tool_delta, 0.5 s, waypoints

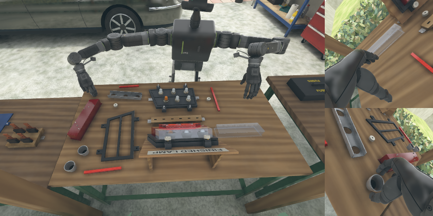R -470 745 759, 0 100 0, 54 0 -84, 58, tips 15 11 125, 24 83 125, 7 83 125, -10 40 66, -21 39 60. L 470 646 663, 0 100 0, 11 0 99, 96, tips 15 12 123, 21 -106 124, 4 -106 125, -13 -107 122, -28 -104 102. Base. Camera 783, 0 77 63, 100 1 0

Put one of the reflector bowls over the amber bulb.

R500500505500500501488t500508500i500491500m500491500r500500500l500500500 L500500500
